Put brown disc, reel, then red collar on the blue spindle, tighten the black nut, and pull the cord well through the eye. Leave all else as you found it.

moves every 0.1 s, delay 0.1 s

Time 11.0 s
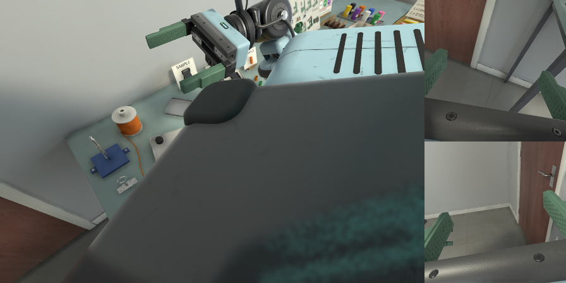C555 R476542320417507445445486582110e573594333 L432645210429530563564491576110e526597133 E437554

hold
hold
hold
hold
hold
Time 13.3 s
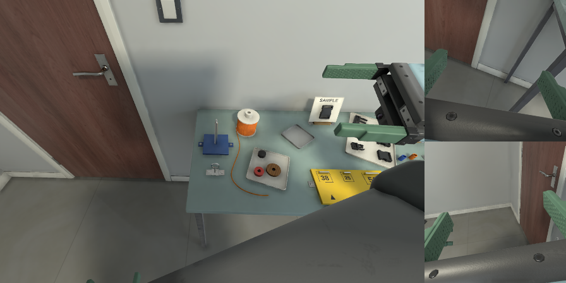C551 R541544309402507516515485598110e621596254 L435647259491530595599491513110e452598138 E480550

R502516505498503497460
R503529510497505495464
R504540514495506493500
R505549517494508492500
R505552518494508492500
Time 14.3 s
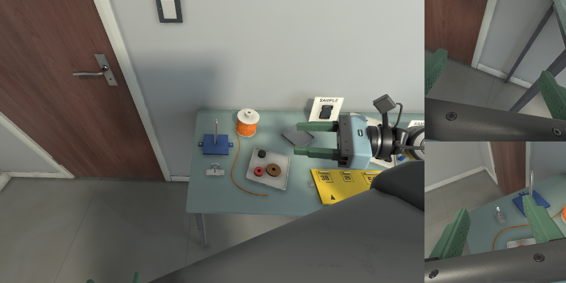C551 R545586323412534534535496593065e620599240 L435647259491530595599491513110e452598138 E480550

R507552517494508490500
R507552517494509491500
R507552517494509491500
R507552516494509491500
R507550516494509491500
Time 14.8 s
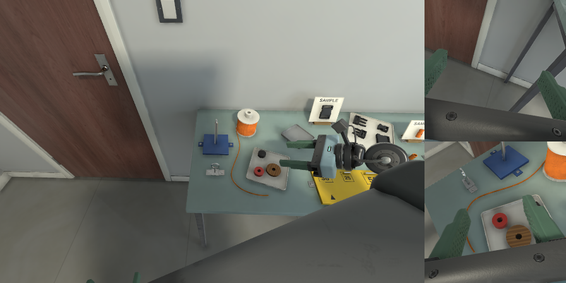C551 R549614332426552542549499587065e619600239 L435647259491530595599491513110e452598138 E480550

R506543514494507492500
R505535511495506494500
R504525507497504496500
R503516504498503497500
R502508503
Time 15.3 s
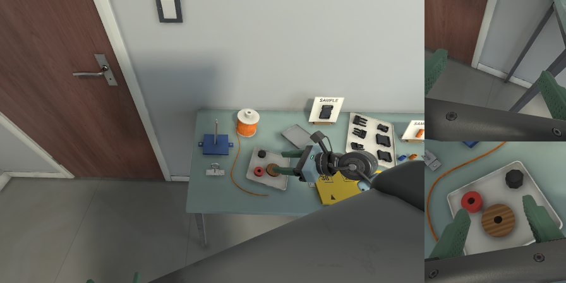C551 R551634338437563545558500582065e616602242 L435647259491530595599491513110e452598138 E480550

R500504501500501499500
R500502500
hold
hold
R498504500499502500497
R495508500499505500500
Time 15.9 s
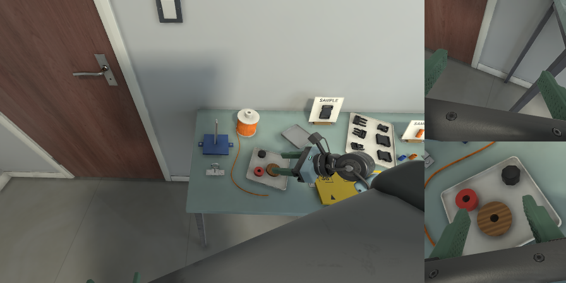C551 R552635338438564545559500581065e615603243 L435647259491530595599491513110e452598138 E480550

R494511500500506500500
R494513499500505500500
R496514499500504500500
R499512500
R500508500
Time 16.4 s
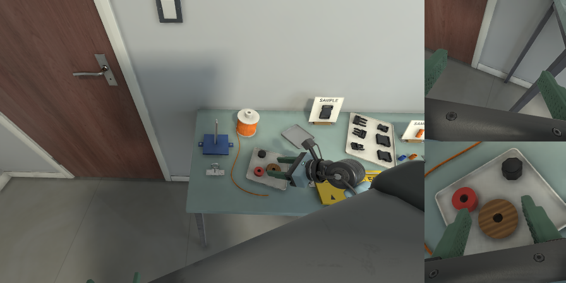C551 R549641338442565550566500575062e610607240 L435647259491530595599491513110e452598138 E480550

R500505500
hold
hold
R500500500500500500460
R500500500500500500460
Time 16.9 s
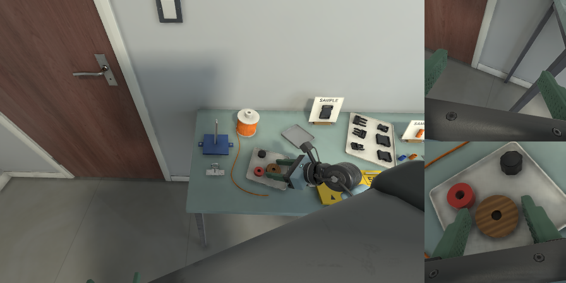C551 R549644338442564550566500575062e610608239 L435647259491530595599491513110e452598138 E480550

R500500500500500500460
R500500500500500500490
R500500500500500500490
R500500500500500500490
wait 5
R498489501e499501503
R494478504500499500500e499501507
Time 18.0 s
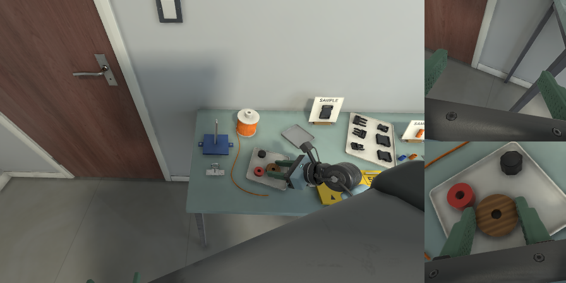C551 R549643338442565550566500575049e610608239 L435647259491530595599491513110e452598138 E480550

R482472510
R471470515500498500500
R465470518500498500500
R464470519500497500500
R463470520500497500500
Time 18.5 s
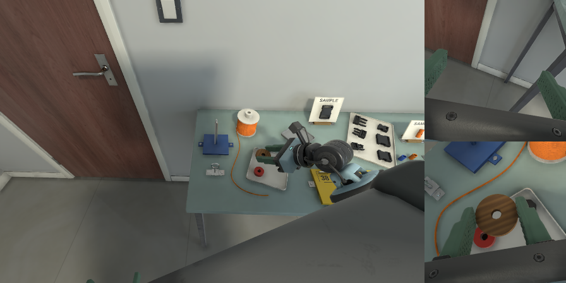C551 R536628345441565549564500577049e606610251 L435647259491530595599491513110e452598138 E480550

R463470520500498500500
R463470519500498500500
R465470518500498500500
R470474516500498501500
R475480513500498501500e477497526
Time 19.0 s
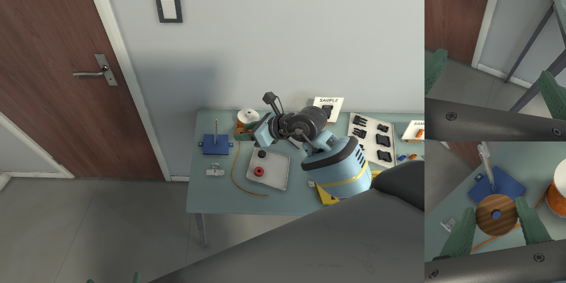C551 R517612355439565546560500580049e594610273 L435647259490530595599491513110e452598138 E480550

R483486509
R490491506500499500500
R494495503
R497497501
hold
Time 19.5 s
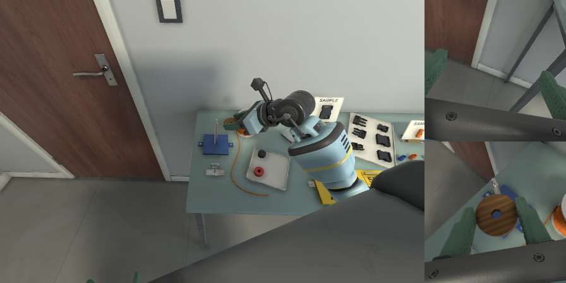C551 R509607359438564545559500581049e586609282 L435647259491530595599491513110e452598138 E480550

R500500500
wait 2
R496500503
R491501507
R483501513
R478502517
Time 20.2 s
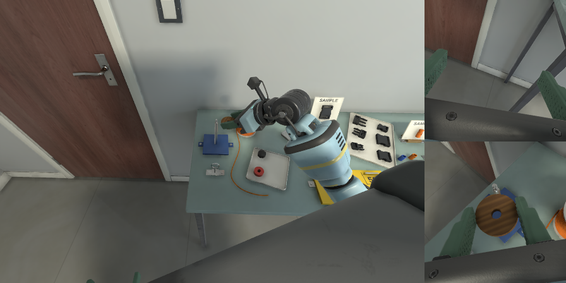C551 R507607361438564545559500581049e584609284 L435647259491530595599491513110e452598138 E480550

R477503517
R481504515
R488507509
R496511504500500499500
R499514501
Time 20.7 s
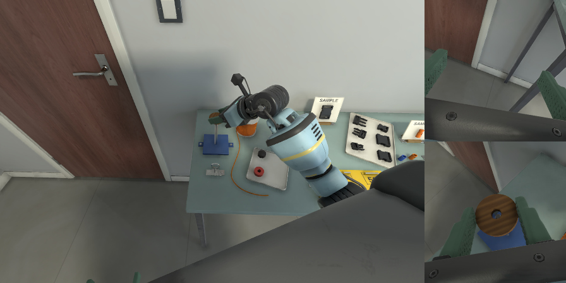C551 R497610368438565545559500581049e575607290 L435647259491530595599491513110e452598138 E480550

R500517500
R500524500e498508489
R500534500
R500542501
R500545501
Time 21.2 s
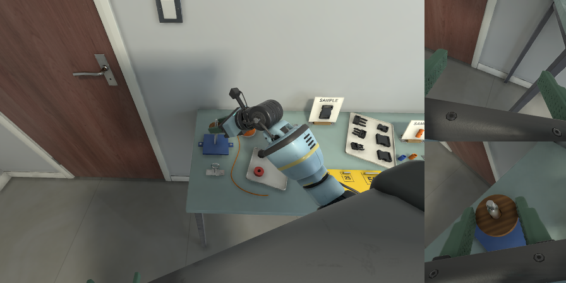C551 R497623368438565544558500581049e575610286 L435647259491530595599491513110e452598138 E480550

R500544500
R500539500
R500527500
R500515500
R500506500
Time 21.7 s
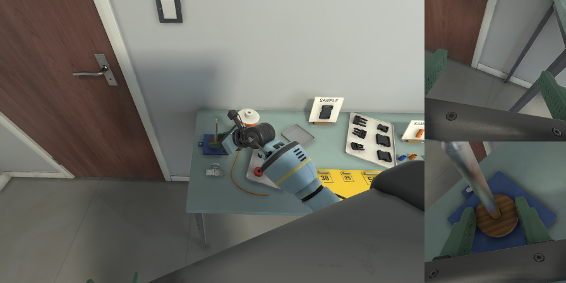C551 R497642368438565544558500581049e574613280 L435647259491530595599491513110e452598138 E480550

hold
hold
hold
R500500500500500500500
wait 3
R500500500500500500515
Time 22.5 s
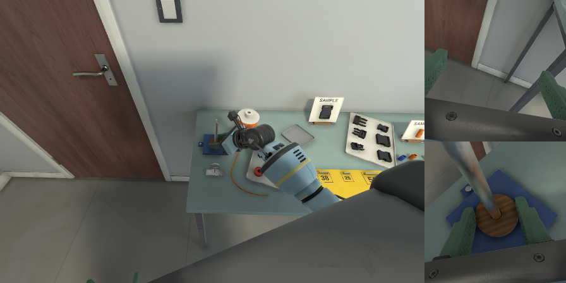C551 R497642368438564545558500581049e574614280 L435647259491530595599491513110e452598138 E480550

hold
hold
hold
hold
R505495496
R512488492499501500500
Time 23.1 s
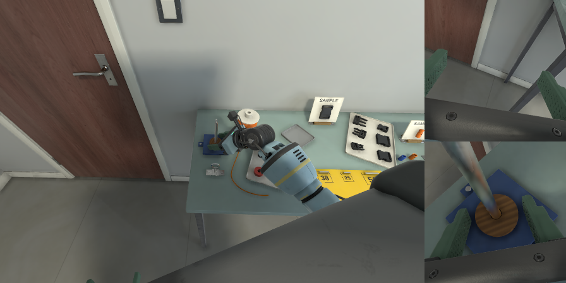C551 R497642368438564545558500581064e574614280 L435647259491530595599491513110e452598138 E480550

R520477494500503500500
R524467500501506501500
R526461510502511501500
R527461519502514502483
R531465526502516502500
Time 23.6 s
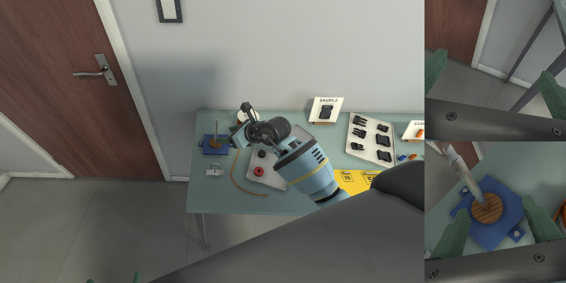C551 R508629368442563551566500575064e581613278 L435647259491530595599491513110e452598138 E480550

R534471530502516502500
R535479531502515502500e498496507
R534486528502513502500e498497506
R527491522502510502500
R518495515502507501500
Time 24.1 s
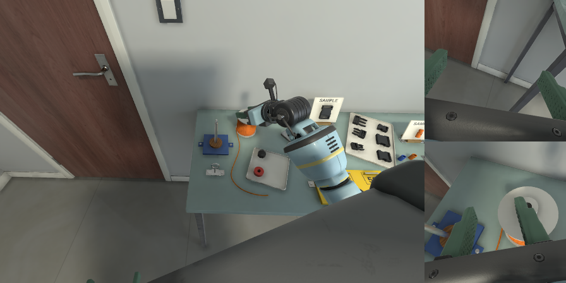C551 R525615383456559568584500554047e582611282 L435647259491530595599491513110e452598138 E480550

R510497509501504500500
R505498505500502500500
hold
hold
hold
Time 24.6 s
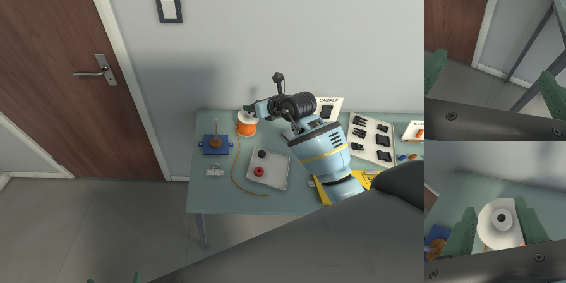C551 R531613388460558571588501548047e582610283 L435647259491530595599491513110e452598138 E480550

R500505502
R499511504
R499515505501500500500
R499517504
R499517502
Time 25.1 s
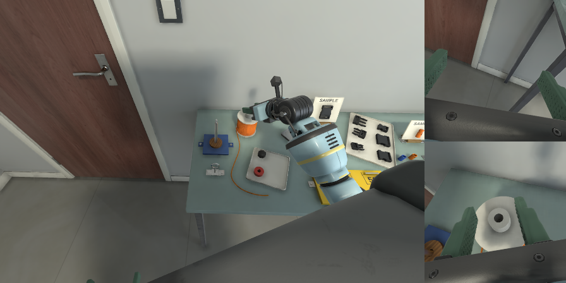C551 R531618389460557572588500548047e581610283 L435647259491530595599491513110e452598138 E480550

R499514501
R500510501
R500506500
R500503500
hold
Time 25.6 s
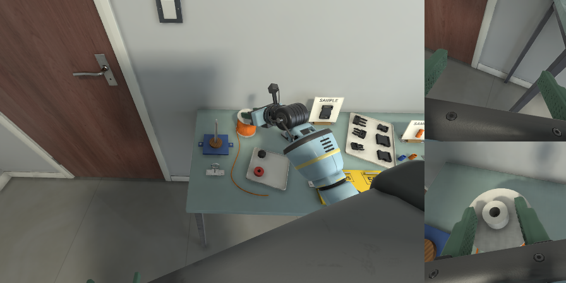C551 R530624390460557572588500548047e581611282 L435647259491530595599491513110e452598138 E480550

hold
R500499500500500500460
R500499500500500500460
R500500500500500500460
hold
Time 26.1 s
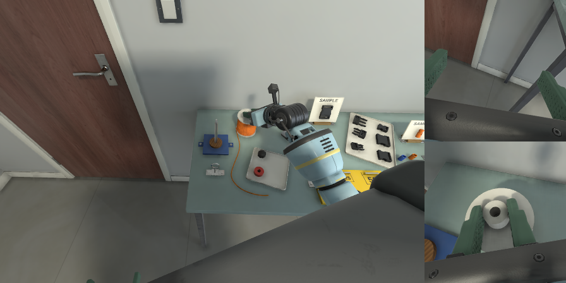C551 R530624390460557572588500548029e581611282 L435647259491530595599491513110e452598138 E480550

hold
hold
R500490500
R498480499500499500500
R492466496501493500500
R485460490501486500500
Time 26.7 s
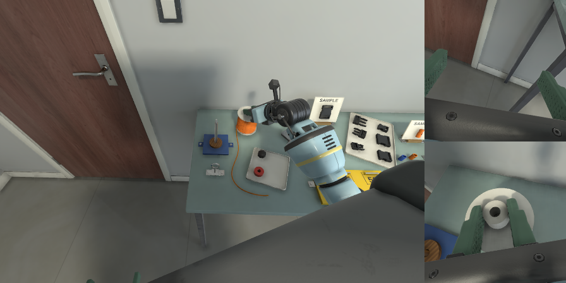C551 R529619389459558571587500550029e581610283 L435647259491530595599491513110e452598138 E480550

R478456486501480500500
R474456484501477500500e506482521
R472456483501475500500e502481523
R472456482500475501500e499480525
R473458481500475501500
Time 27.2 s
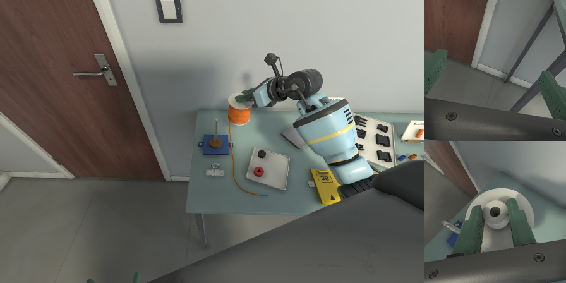C551 R517597382436558550561500579029e585602293 L435647259491530595599491513110e452598138 E480550

R473461481501475501500
R471473481501476501500
R470486480501477500500
R473499481500481500500
R479504485500486501500
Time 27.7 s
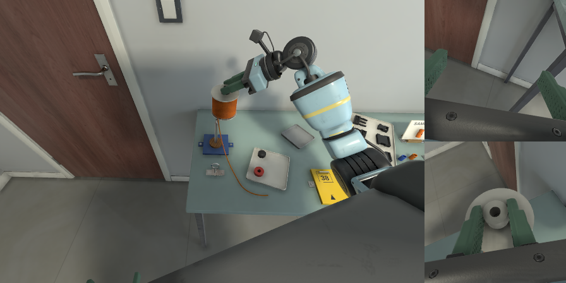C551 R502584371421558518522500597029e581592304 L435647259491530595599491513110e452598138 E480550

R486505490500491501500
R493502494501495500500
R497500497
hold
hold
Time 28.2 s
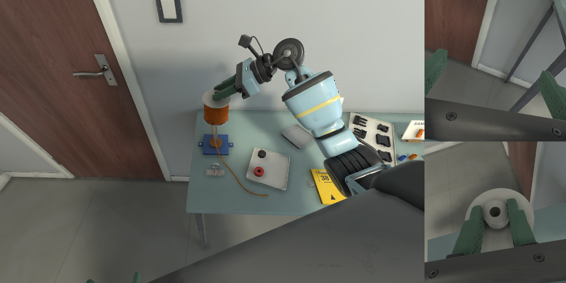C551 R497586367419558509511499599029e577592306 L435647259491530595599491513110e452598138 E480550

hold
R501502501499500501500
R502505501
R502508501e498506496
R502511501
R500514500
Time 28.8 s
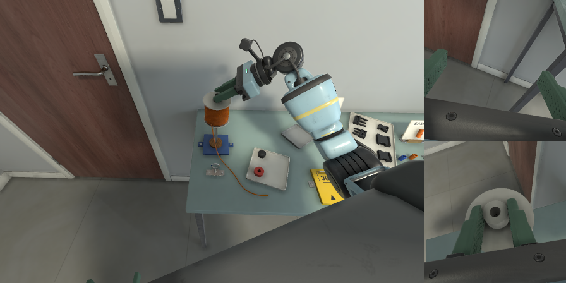C551 R497588368418557508510500599029e577593305 L435647259491530595599491513110e452598138 E480550

R500515500
R500521500
R501529500
R501537500
R501542500
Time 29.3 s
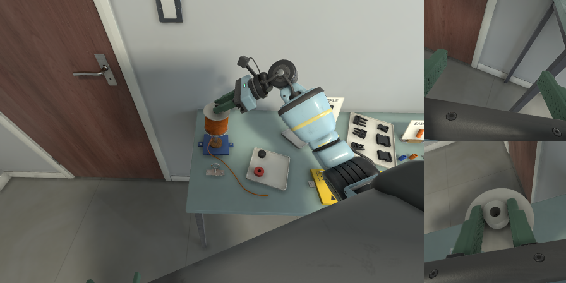C551 R497601368418557508511500599029e577597301 L435647259491530595599491513110e452598138 E480550

R500540500
R500534500e495510490
R501523500
R501512500
R500504500
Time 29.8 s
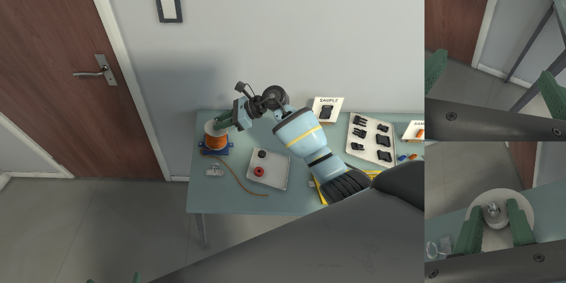C551 R497619368418557508510500599029e576603296 L435647259491530595599491513110e452598138 E480550

hold
hold
R500501501500500500513
hold
hold
hold
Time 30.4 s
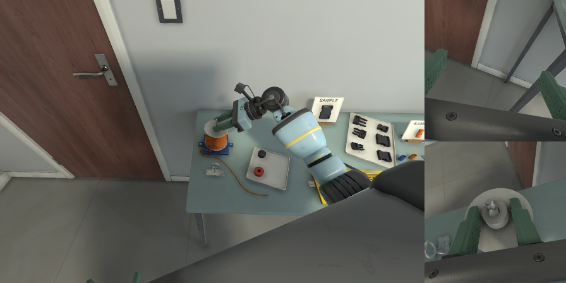C551 R497620368418557509511500599042e576603296 L435647259491530595599491513110e452598138 E480550

R504497499
R512491498
R522490494500503500500
R530493487499508499500
R533502479499515499506
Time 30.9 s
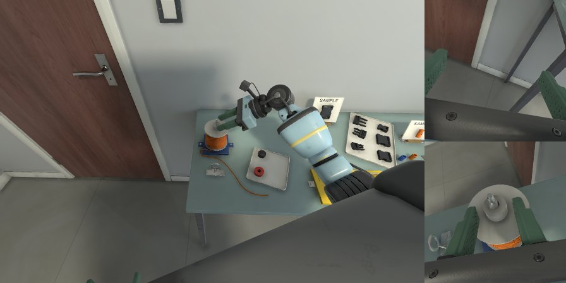C551 R502617367418557510512500599042e580603294 L435647259491530595599491513110e452598138 E480550

R533511472499521498500e532519450
R532518467498525498500e527520441
R532519466498526498500e522517438
R532520466499526497500e515515436
R533520465499526497500e505514433
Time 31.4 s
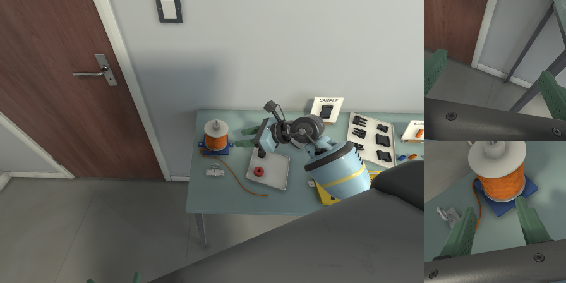C551 R520622352430560538549502587048e596611268 L435647259491530595599491513110e452598138 E480550

R531518468499524498500
R527515472499521498500
R520512479499516498500
R514509486499511499500
R508506492499506499500
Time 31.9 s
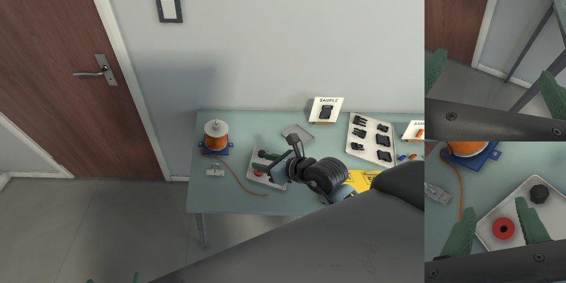C551 R535630337453563561579500561048e595616237 L435647259491530595599491513110e452598138 E480550

R504503496499503499500
hold
R500501500
R500501500500500500500
hold
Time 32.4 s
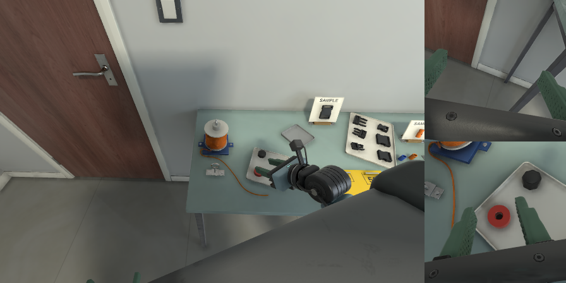C551 R538632334457564564583500556048e593617232 L435647259491530595599491513110e452598138 E480550

hold
R499504501
R497508503
R495514505
R495518506
R497519504
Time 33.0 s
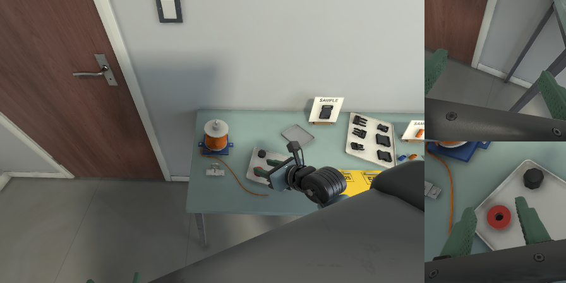C551 R537635335457564564583500556048e592617233 L435647259491530595599491513110e452598138 E480550

R499516502
R500511500
R500506500
R500503500
hold
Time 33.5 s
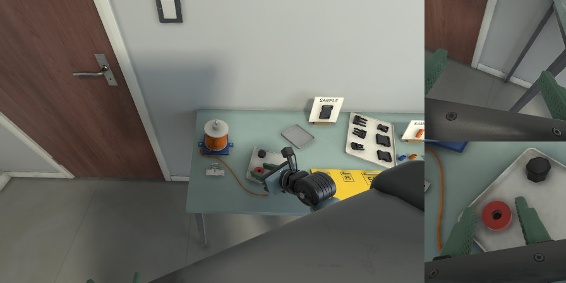C551 R536643336457564564583500556048e591618232 L435647259491530595599491513110e452598138 E480550

hold
R500500500500500500460
R500500500500500500460
R500500500500500500460
R500500500500500500466
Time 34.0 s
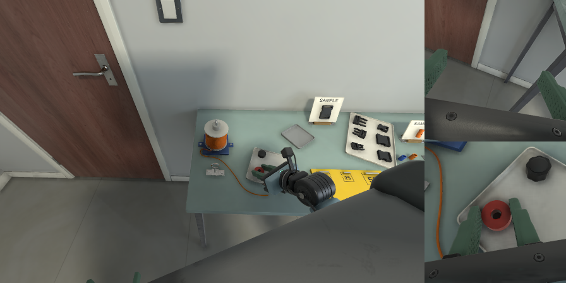C551 R536643336457564564583500556034e590618232 L435647259491530595599491513110e452598138 E480550

hold
hold
R497488502
R493475505500499500500
R483468514500497500500
R472465522500495500500
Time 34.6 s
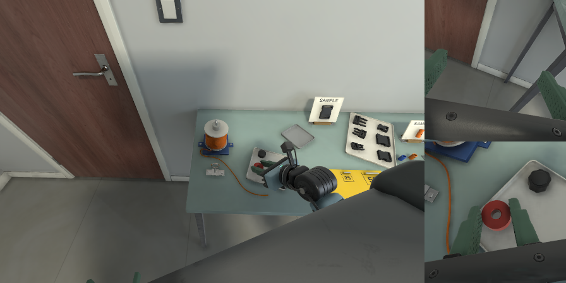C551 R534636338457564563582500557033e590618235 L435647259491530595599491513110e452598138 E480550

R467464526500494500500
R466464526500494500500
R467464526500495501500
R468465526500495501500
R471469523500495500500
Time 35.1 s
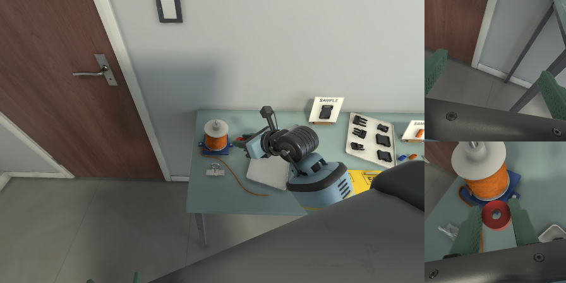C551 R516617352450564559576500565033e581619260 L435647259490530595599491513110e452598138 E480550

R475474519500496500500
R483482513500497500500
R490488508500498500500
R494493504
R496497502
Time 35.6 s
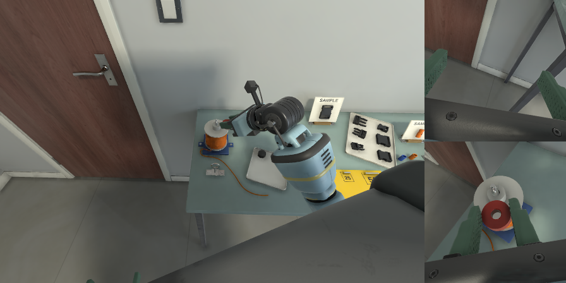C551 R506606360447564555572500569033e573615278 L435647259491530595599491513110e452598138 E480550

hold
hold
hold
R497499505
R492499510e490498507
R486500516e484496511
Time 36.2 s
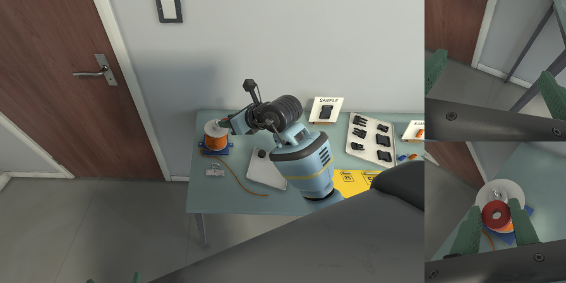C551 R505606361447564555572500569033e571615279 L435647259491530595599491513110e452598138 E480550

R482501519
R486503516
R492507509
R497511503
R499512501
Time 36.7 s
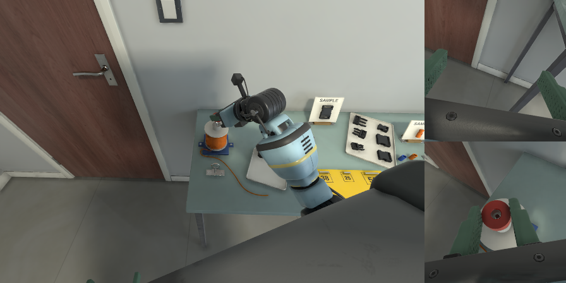C551 R498608368447564555572500569033e565613284 L435647259491530595599491513110e452598138 E480550

R500514500
R500513500
R500510500
R501506500
hold
